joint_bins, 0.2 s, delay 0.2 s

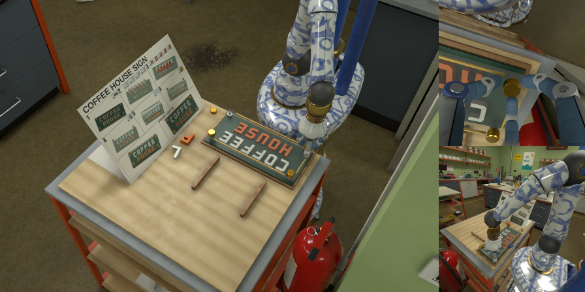R joints -91 2 -57 134 3 45 -45, 300 172 66, -1 1 -100, 22 98 0, 31, tips 0 -24 146, 20 12 146, -20 12 146. Torso joints 484. Base. Camera 1220 398 1209, -53 -33 -79, -54 84 1

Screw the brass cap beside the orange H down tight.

128 129 128 128 128 128 132 36 128 129 128 127 127 128 129 127 128 128 128 128 128
